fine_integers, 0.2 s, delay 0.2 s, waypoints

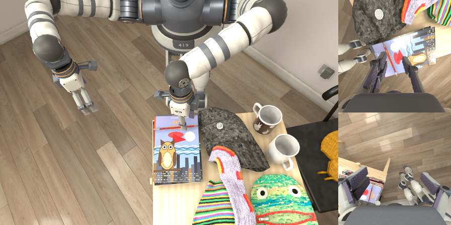R 420 -297 223, 0 0 -100, -87 -50 0, 120. L 458 45 171, 6 6 -100, 99 -16 5, 40. Camera 774 94 829, -45 -15 -88, -13 99 -10
42030,-29749,22295,-27177,15705,6,11997,45799,4517,17131,-23881,-20285,-1308,3996

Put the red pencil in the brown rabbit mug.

41993,-29792,22307,-27169,15706,27,12000,45095,-3560,14677,-20879,-23521,-147,3998
